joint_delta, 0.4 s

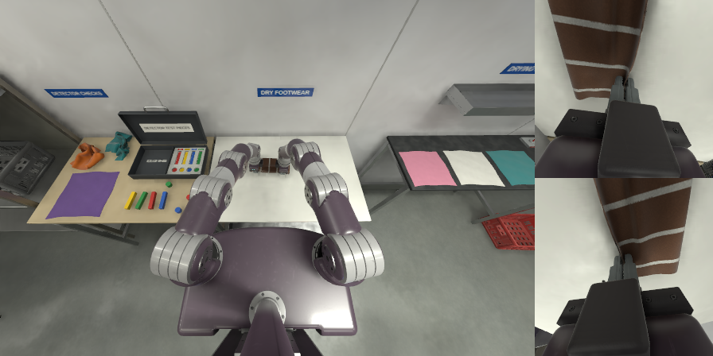R joints -11 91 3 52 -4 27 -69, 574 -92 877, 12 0 -99, 99 -11 12, 6. L joints -13 94 8 35 -2 37 -81, 588 69 874, 11 -1 -99, -99 11 -11, 8. Torso joints 928. Base. Head 0 60. Camera 9 0 1787, 50 0 -87, 0 -100 0

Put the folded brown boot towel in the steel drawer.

R505454512542525494469499 L504447521541515497490494 B500500500
